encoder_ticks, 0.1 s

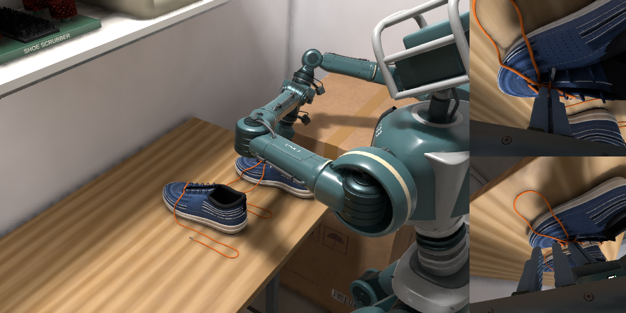R joints 76 40 -68 79 107 -79 -46, 541 -127 154, -2 61 -80, -99 11 11, 14. L joints 90 2 -96 77 76 -100 133, 498 5 102, 20 33 -92, -86 52 0, 2. Torso joints 369. Base. Camera -278 889 919, 59 -56 -57, -70 -71 -3
2911,2498,1275,2948,3270,1150,1530,14,3077,2069,954,2922,2909,911,3562,2,369,0,0,2048

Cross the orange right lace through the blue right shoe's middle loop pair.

2911,2499,1275,2948,3270,1150,1529,14,3074,2064,962,2907,2917,900,3590,0,369,0,0,2048
